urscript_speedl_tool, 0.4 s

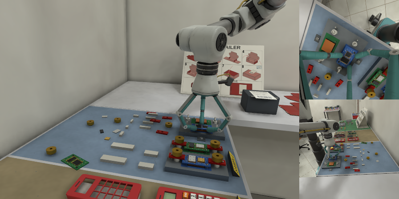R 171 297 581, 3 100 8, -23 8 -97, 38, tips 0 -28 168, 20 13 167, -21 13 167. Base. Camera 298, 0 30 95, 100 -2 0

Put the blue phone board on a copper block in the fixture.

speedl(in_tool([-0.002, 0.000, 0.005, 0.00, 0.00, 0.00]), a=5)
rq_move(221)
set_thumb([0.000, 0.000, 0.000])
set_index([0.000, 0.000, 0.000])
set_middle([-0.002, 0.001, -0.001])
set_base([0.000, 0.000, 0.000])
